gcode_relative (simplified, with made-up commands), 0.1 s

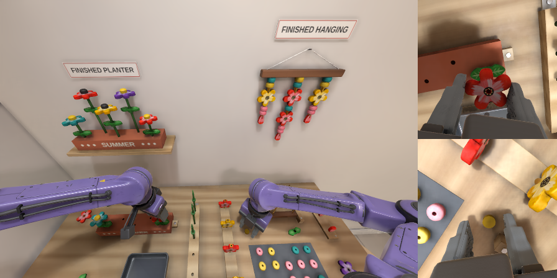R 314 -216 45, -8 11 -99, 83 56 0, 39. L 406 107 126, 10 -6 -99, -54 -84 0, 50. Base. Camera 135 -20 642, 78 -18 -60, -22 -97 0

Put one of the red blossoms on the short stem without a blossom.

T2 G91 G1 X0.0 Y0.0 Z0.0 A0.0 B0.0 C0.0 S40.5
